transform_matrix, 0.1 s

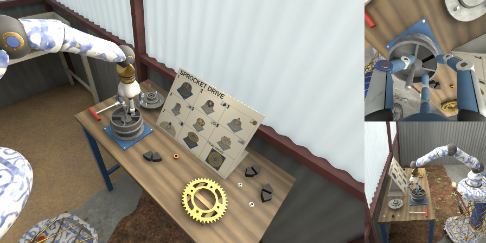R 620 -146 125, 1 0 -100, 22 -97 0, 49, tips 0 -33 146, 29 16 146, -28 16 146. Base. Camera 95 -612 756, 64 27 -72, 45 -89 7
matrix: 0.975 0.224 0.012 0.620 0.224 -0.975 0.002 -0.146 0.012 0.001 -1.000 0.125; gripper: 0.049; thumb: 0.000 -0.033 0.146; index: 0.029 0.016 0.146; middle: -0.028 0.016 0.146
base: 0.000 0.000 0.000

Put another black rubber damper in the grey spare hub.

matrix: 0.975 0.224 0.010 0.620 0.224 -0.975 0.002 -0.146 0.010 0.000 -1.000 0.127; gripper: 0.050; index: 0.029 0.017 0.146; middle: -0.028 0.017 0.146
